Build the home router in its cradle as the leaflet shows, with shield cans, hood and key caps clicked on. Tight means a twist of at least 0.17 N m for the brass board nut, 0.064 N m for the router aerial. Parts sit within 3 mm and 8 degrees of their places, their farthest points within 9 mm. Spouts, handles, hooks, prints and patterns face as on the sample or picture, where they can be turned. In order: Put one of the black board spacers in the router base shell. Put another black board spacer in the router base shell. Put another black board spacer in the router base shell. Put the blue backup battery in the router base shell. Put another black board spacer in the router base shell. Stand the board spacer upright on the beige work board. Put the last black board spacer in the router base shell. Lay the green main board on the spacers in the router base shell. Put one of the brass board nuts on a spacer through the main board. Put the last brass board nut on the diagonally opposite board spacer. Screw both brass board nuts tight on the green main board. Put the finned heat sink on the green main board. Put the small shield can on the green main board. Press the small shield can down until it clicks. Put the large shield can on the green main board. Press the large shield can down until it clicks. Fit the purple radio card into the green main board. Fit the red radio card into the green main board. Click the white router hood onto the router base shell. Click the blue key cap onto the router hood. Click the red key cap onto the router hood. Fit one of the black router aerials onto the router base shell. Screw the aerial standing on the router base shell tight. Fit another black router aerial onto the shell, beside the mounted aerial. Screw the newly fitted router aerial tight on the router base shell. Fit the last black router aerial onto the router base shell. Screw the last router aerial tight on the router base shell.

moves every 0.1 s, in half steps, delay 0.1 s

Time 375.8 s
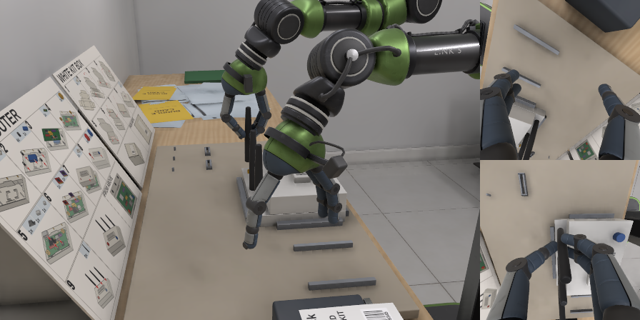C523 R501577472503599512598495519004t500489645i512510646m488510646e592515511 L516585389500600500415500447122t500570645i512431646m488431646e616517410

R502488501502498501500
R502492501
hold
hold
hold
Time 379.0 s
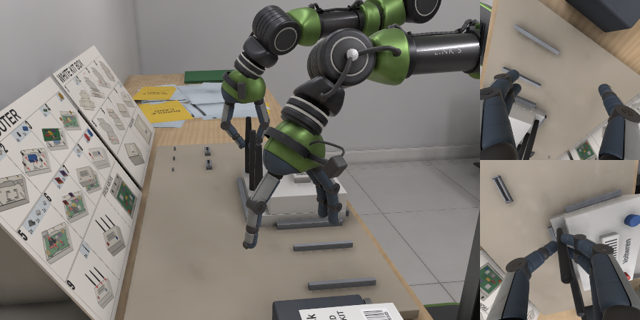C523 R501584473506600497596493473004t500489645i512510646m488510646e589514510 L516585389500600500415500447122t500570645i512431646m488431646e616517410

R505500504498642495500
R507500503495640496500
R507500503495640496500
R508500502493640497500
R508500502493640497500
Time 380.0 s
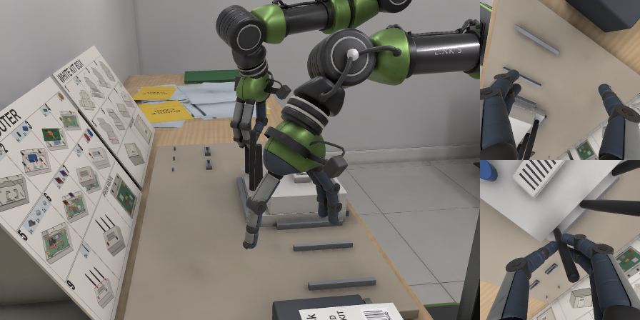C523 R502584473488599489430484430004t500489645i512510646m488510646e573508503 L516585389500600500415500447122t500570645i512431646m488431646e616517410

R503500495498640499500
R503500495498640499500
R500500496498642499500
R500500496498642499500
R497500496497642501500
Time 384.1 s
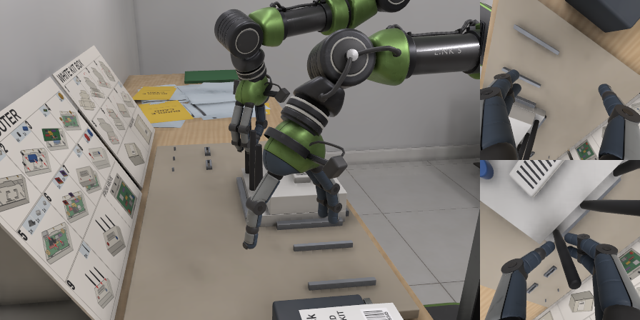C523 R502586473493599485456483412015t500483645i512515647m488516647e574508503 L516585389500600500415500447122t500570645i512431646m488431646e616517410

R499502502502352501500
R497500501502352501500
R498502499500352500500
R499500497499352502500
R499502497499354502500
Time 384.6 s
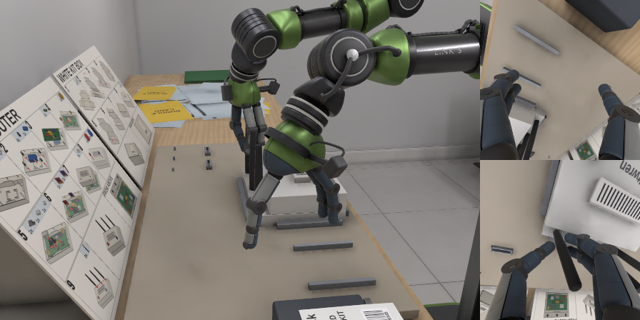C523 R501586473512599488568483428015t500483645i512515647m488516647e583512507 L516585389500600500415500447122t500570645i512431646m488431646e616517410

R499500497499356502500
R499500497499364502500
R500500500498402504500
R500500500498446504500
hold
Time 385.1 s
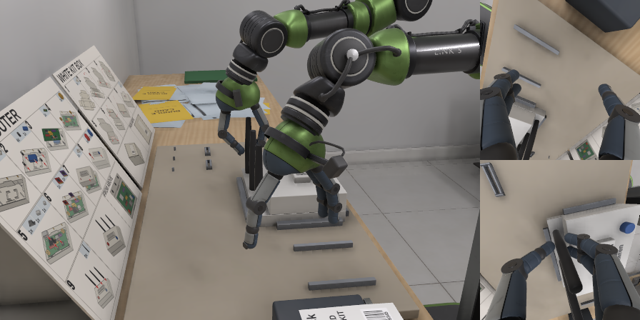C523 R501586473516599502598484513015t500483645i512515647m488516647e587513510 L516585389500600500415500447122t500570645i512431646m488431646e616517410

R502498501
hold
Rt500503500i500497500m500497500
R504500502500502500500t500504500i500495500m500495500
R503500504500506500500t500504500m500495500
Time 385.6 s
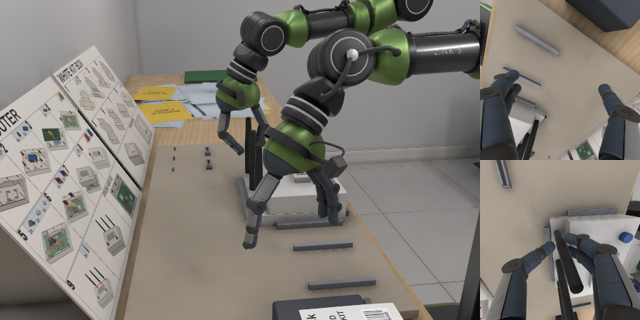C523 R501586473515599502597484517010t500486645i512513647m488513647e587514510 L516585389500600500415500447122t500570645i512431646m488431646e616517410

R503500504500514500500t500504500i500495500m500495500
R503498504500528500500t500501500i500499500m500499500
R503500504501564498500t500504498i500497498m500496498
R504500506501604498500t500509496i500493497m500492497
R504500506502632501500t500513494i500491496m500490496
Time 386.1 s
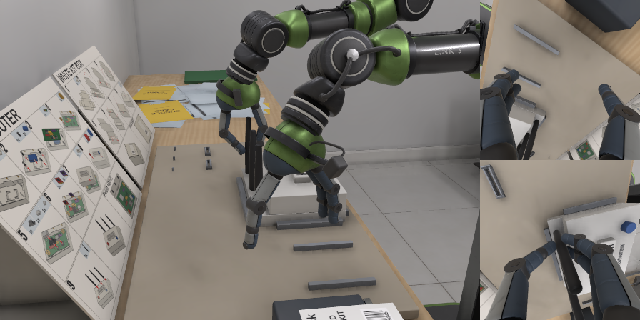C523 R501587473516599497597483484006t500487645i512510646m488510646e586513509 L516585389500600500415500447122t500570645i512431646m488431646e616517410

R504498506502644501500i500492497
R505498507502646501500
R506498505502646501500t500512495
R506498505502646501500
R507498503502646501500m500491496
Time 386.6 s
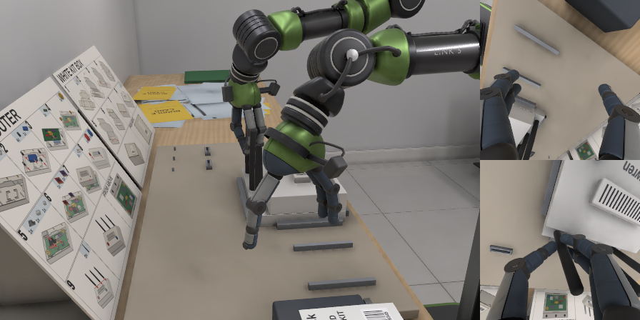C523 R501587473505599485532484407005t500488645i512509646m488510646e580511505 L516585389500600500415500447122t500570645i512431646m488431646e616517410

R508498502501646498500
R508498502501646498500
R507498499501646498500
R507498499500646500500
R505498498500646500500
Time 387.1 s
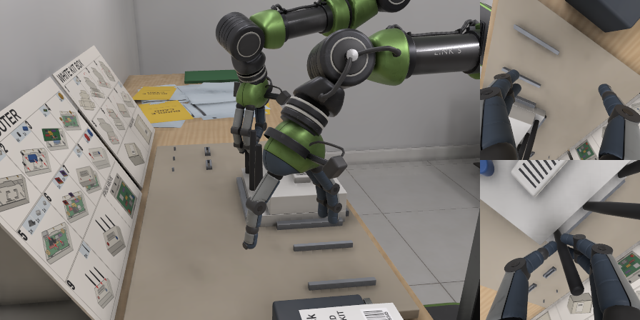C523 R502587473489599489432484428004t500488645i512509646m488510646e572508503 L516585389500600500415500447122t500570645i512431646m488431646e616517410

R504498497500646500500
R504498497500646500500
R502498496500646500500
R501498498498648499500
R499498497498648499500
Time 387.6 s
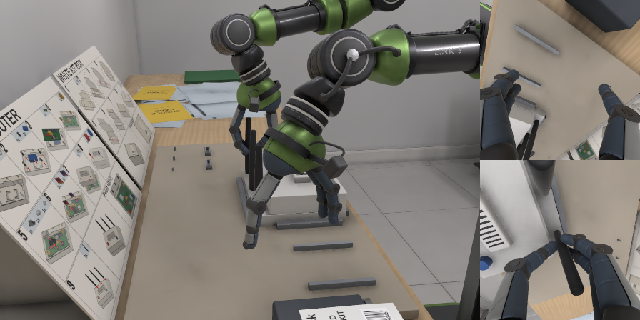C523 R502587472485599505405484527004t500488645i512509646m488510646e572508506 L516585389500600500415500447122t500570645i512431646m488431646e616517410

R499498497497648501500
R498498499499646502500
R497498501499646502500
R497498501499648502500
R496498503499648502500
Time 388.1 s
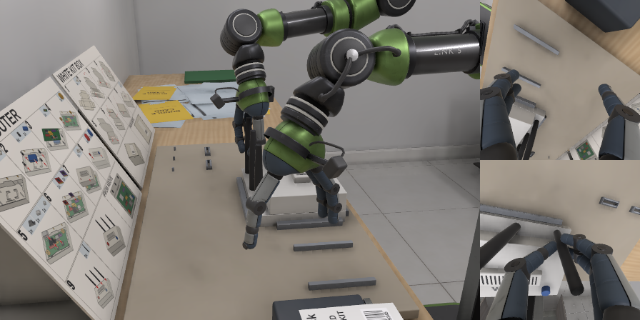C523 R502587472498599516480484597004t500488645i512509646m488510646e579511510 L516585389500600500415500447122t500570645i512431646m488431646e616517410

R496498503501648503500
R497498505501644503500
R497498505501640503500
R498498504500602504500
R501498503500558504500
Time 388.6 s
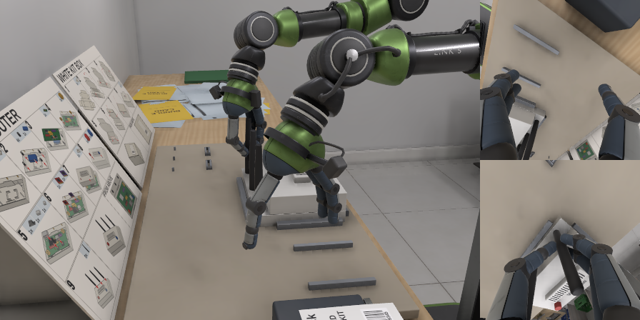C523 R501587472513599510572483567004t500488645i512509646m488510646e586513511 L516585389500600500415500447122t500570645i512431646m488431646e616517410

hold
hold
hold
R502498501502498501500t500510496i500494498m500493497
R502498501502496501500t500504498i500497499m500497499
R502498501502490501500t500499500i500501500m500501500
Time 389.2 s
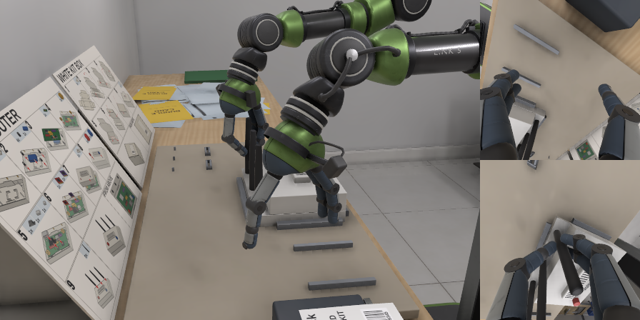C523 R501587472513599509578484560005t500488645i512509646m488510646e586514511 L516585389500600500415500447122t500570645i512431646m488431646e616517410

R502498501502478501500t500498500i500502500m500502500
R504498500502440501500t500497500i500503500m500503500
R504498500502400501500t500497500i500504500m500504500
R504498500499370502500
R504498500499358502500
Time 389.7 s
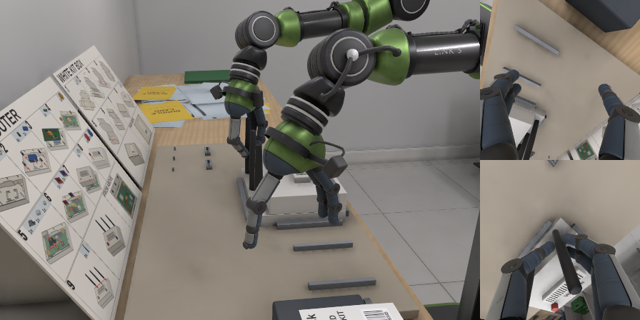C523 R502587472507599515540483590013t500483645i512513646m488514646e584513511 L516585389500600500415500447122t500570645i512431646m488431646e616517410

R504498500497352501500i500502500m500502500
R506498501498352499500i500502500m500502500
R504496502498352499500i500502500
R505498503498352499500
R505498503500352500500m500501500
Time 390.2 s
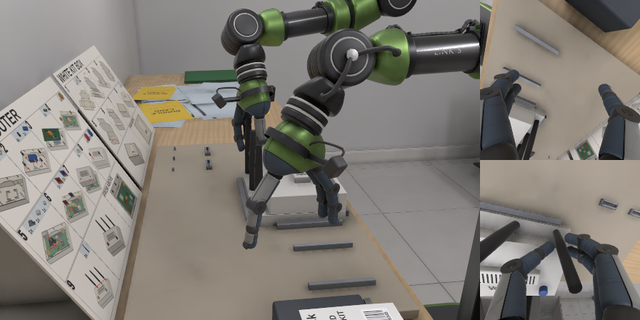C523 R502587473490599512438484577016t500483645i512516646m488516646e576510508 L516585389500600500415500447122t500570645i512431646m488431646e616517410

R505498504501352498500i500501500
R505498504501352498500t500499500
R504498506501352498500
R502498505501354498500
R500496504501354498500
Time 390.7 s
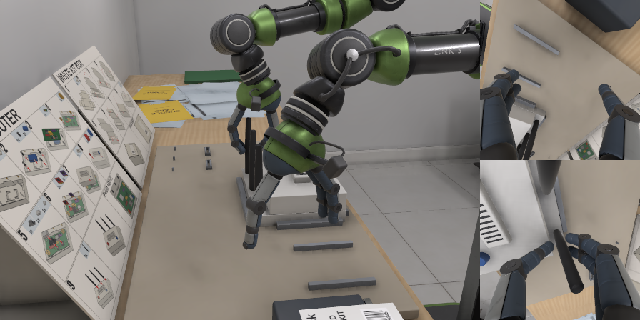C523 R502587473484599497404484479018t500482645i512517646m488517646e571508504 L516585389500600500415500447122t500570645i512431646m488431646e616517410

R500498504501354498500
R500498504501352498500
R500498504500352500500
R498498504500352500500
R496498503500352500500
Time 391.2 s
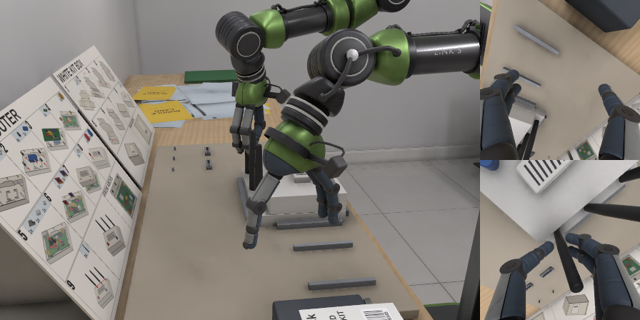C523 R502586474494599485464484408018t500482645i512517646m488517646e573508503 L516585389500600500415500447122t500570645i512431646m488431646e616517410

R497498501502352501500
R498498499502352501500
R498498499500352500500
R499498497500352500500
R499498497499354502500
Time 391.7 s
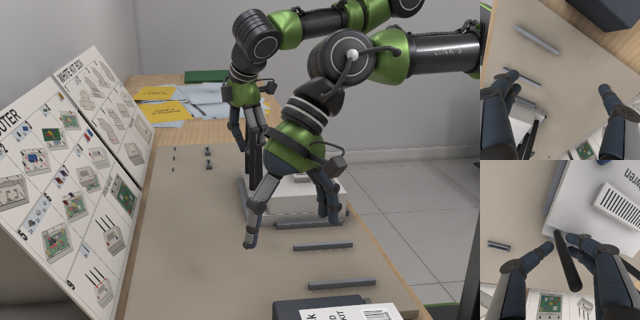C523 R501586473512599488566484427018t500482645i512517646m488517646e581511506 L516585389500600500415500447122t500570645i512431646m488431646e616517410

R499498497499356502500
R499498497499360502500
R501500498499396502500
R500498500499442502500
hold
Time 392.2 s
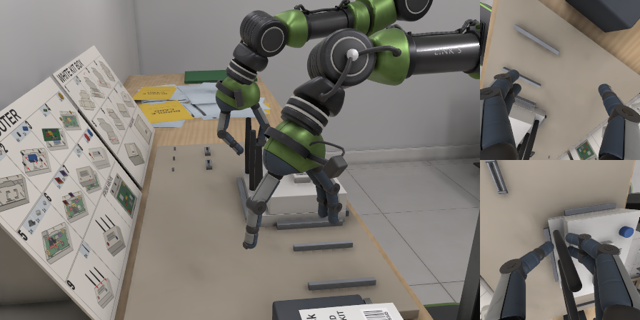C523 R501586473516599503598484515018t500482645i512517646m488517646e586513510 L516585389500600500415500447122t500570645i512431646m488431646e616517410

hold
hold
R502500501500502500500t500501500i500498500m500498500
Rt500504500i500496500m500496500
R502500501500506500500i500496500m500496500
R502498501500508500500t500504500i500496500m500496500
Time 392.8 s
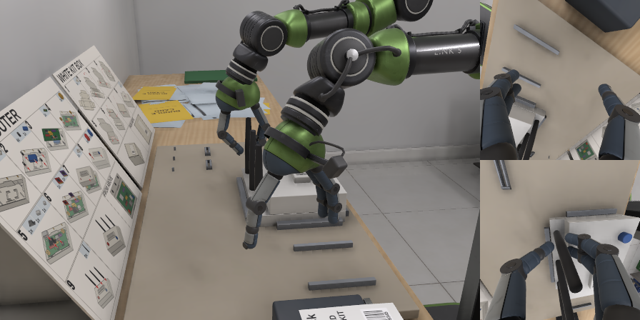C523 R501586473516599503597484516013t500484645i512515646m488514646e586513510 L516585389500600500415500447122t500570645i512431646m488431646e616517410

R502498501500520500500t500504500i500496500m500495500
R501498503500536500500t500499500i500496500
R503498504500572500500i500496500m500501500
R504500506500608500500t500503499i500499500m500498499
R504500506499632502500t500509497i500497498m500494497
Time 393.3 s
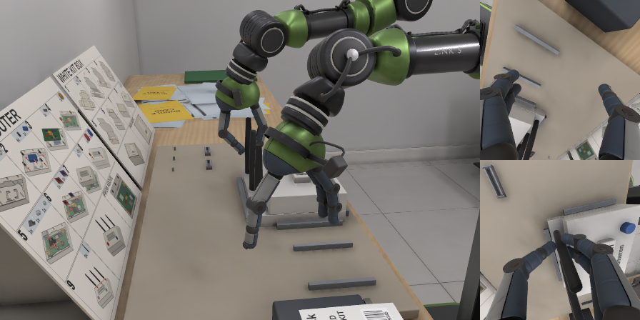C523 R501586473517599498598483488009t500485645i512509646m488512647e585513509 L516585389500600500415500447122t500570645i512431646m488431646e616517410

R503500504501642503500t500512496i500494497m500490497
R505498504502646501500t500512495i500492496m500489496
R505498503502646501500
R505498503500646500500
R506498501500646500500m500489496
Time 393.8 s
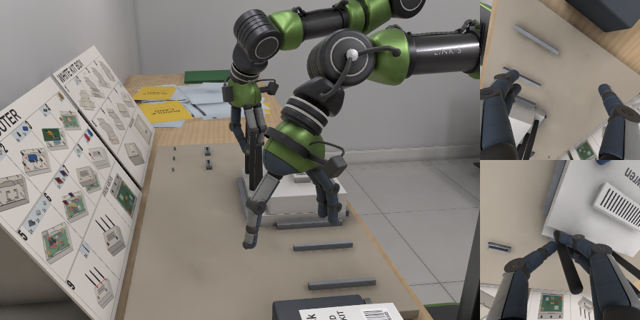C523 R502587474506599485538484409004t500488645i512508645m488511647e579511505 L516585389500600500415500447122t500570645i512431646m488431646e616517410

R506498501500646500500i500494498
R506498501501646498500
R504498500501644498500
R505498498499644497500
R504498497498646499500
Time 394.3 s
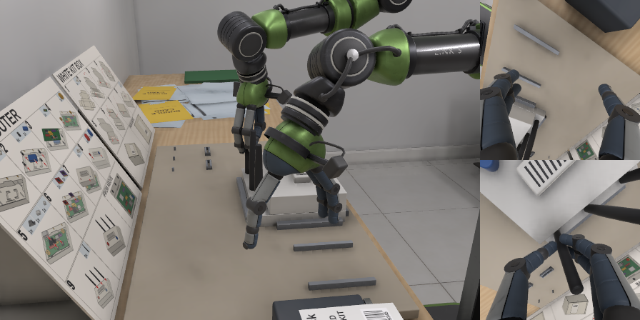C523 R502587473489599488437484424004t500488644i512508645m488511647e573508503 L516585389500600500415500447122t500570645i512431646m488431646e616517410

R504498497498646499500
R504498497498646499500
R501498498498646499500
R501498498497648501500
R499498497497648501500
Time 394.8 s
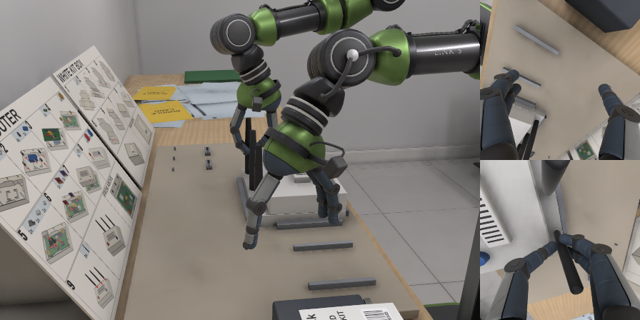C523 R502587472484599504403484519004t500488644i512508645m488511647e573508506 L516585389500600500415500447122t500570645i512431646m488431646e616517410

R498498499497648501500
R498498499497646501500
R498498499497646501500
R499498502496648503500
R499498502496648503500
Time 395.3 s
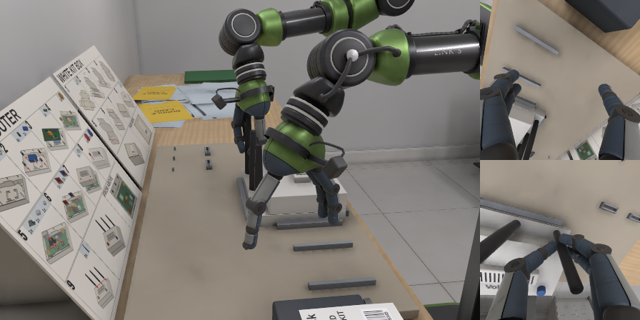C523 R502587472496599516472483594004t500488644i512507645m488511647e579511509 L516585389500600500415500447122t500570645i512431646m488431646e616517410

R498498504498646504500
R498498504499644502500
R498498504498636504500
R499498502498598504500
R500498500498554504500
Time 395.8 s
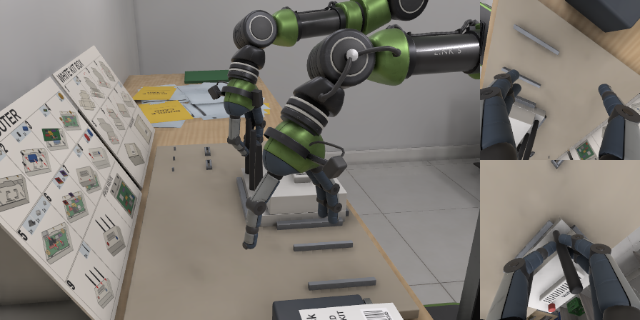C523 R501587473512599512568483571004t500487645i512507645m488510647e586513511 L516585389500600500415500447122t500570645i512431646m488431646e616517410

hold
hold
Rt500512495i500496498m500490495
Rt500510496i500497498m500492496
R503498499499498502500t500504499i500499500m500497499
R503498499499496502500t500499500i500501500m500501500
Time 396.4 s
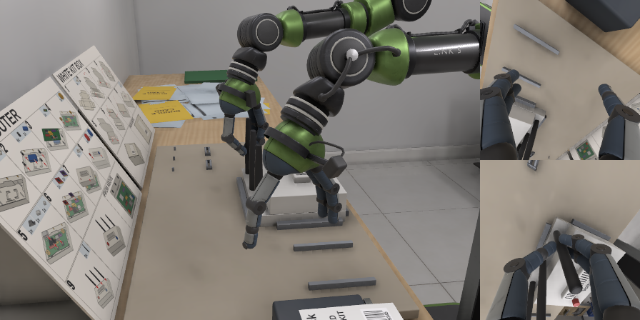C523 R501587473513599510578484560004t500487645i512507645m488510646e586513511 L516585389500600500415500447122t500570645i512431646m488431646e616517410

R503498499499492502500t500498500i500502500m500502500
R503498499499482502500t500497500i500503500m500503500
R505498498499446502500t500496500i500504500m500504500
R505498498500406500500t500493500i500510501m500507500
R505498498500376500500t500495500i500511501
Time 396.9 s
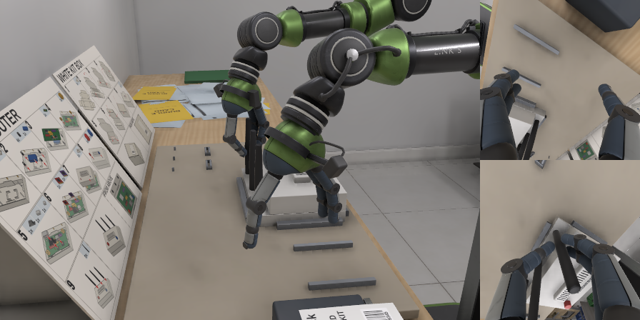C523 R502587472511599512566484574013t500483645i512511646m488514647e586514511 L516585389500600500415500447122t500570645i512431646m488431646e616517410

R504498497499364502500t500498501i500508501
R504498497497362501500i500503500m500501500
R505498498497360501500t500501500
R504498502500362500500i500499500
R505498503500362500500
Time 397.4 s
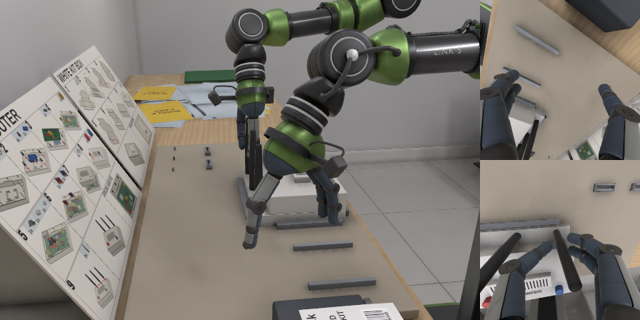C523 R502587472494599515463484592022t500480645i512519646m488519647e579511509 L516585389500600500415500447122t500570645i512431646m488431646e616517410

R505498504500362500500
R505498504501362498500
R505498504501362498500
R503498504501362498500
R503498504501362498500
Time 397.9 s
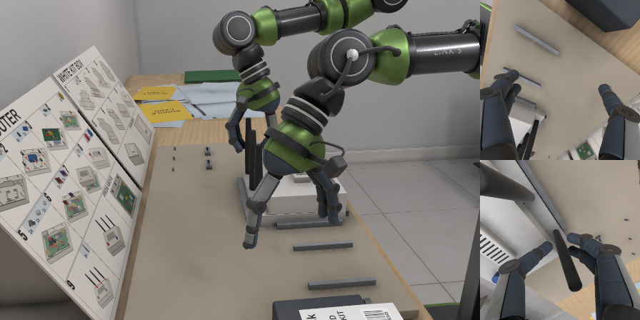C523 R502587473484599502403484516022t500480645i512519646m488519647e572508506 L516585389500600500415500447122t500570645i512431646m488431646e616517410

R502498505500362500500
R502498505500362500500
R502498505500362500500
R500498504503362499500
R498498504503366499500
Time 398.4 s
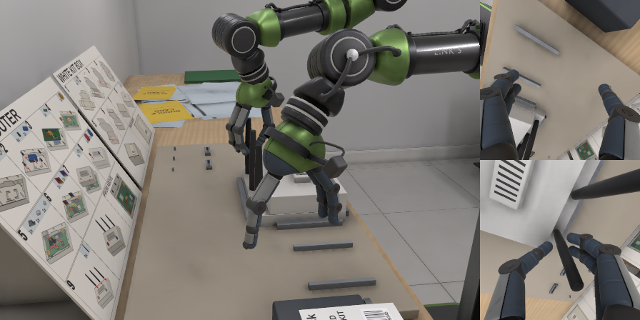C523 R502586474488599488429483432022t500480645i512519646m488519647e572508504 L516585389500600500415500447122t500570645i512431646m488431646e616517410

R499498502503402499500
hold
hold
R502500501499496502500
hold
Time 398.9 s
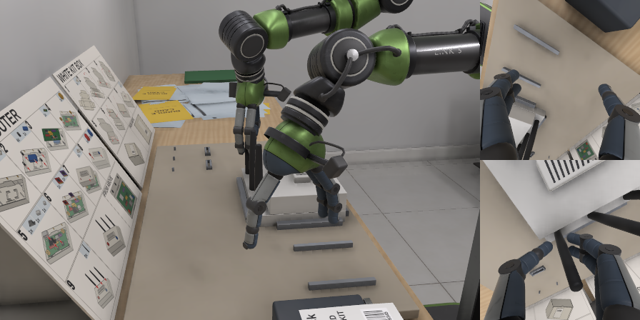C523 R502586474496599485474485405022t500480645i512519646m488519647e575509503 L516585389500600500415500447122t500570645i512431646m488431646e616517410

hold
R504498502500502500500t500503500i500497500m500496500
R504498502500504500500t500504500i500495500m500495500
R502498501500506500500t500504500m500495500
R502498501500508500500t500504500i500495500m500495500
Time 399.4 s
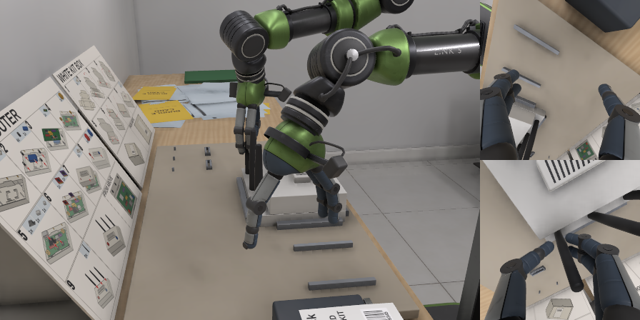C523 R502586474496599485473484405016t500483645i512516647m488516647e575509503 L516585389500600500415500447122t500570645i512431646m488431646e616517410

R502498501500518500500t500504500i500495500m500495500
R504498500500534500500t500504500i500495500m500494500
R504500500500568500500t500504500i500495500m500499499
R505500498500598500500t500501500i500499500m500498499
R505500498500618500500t500507497i500495498m500493497
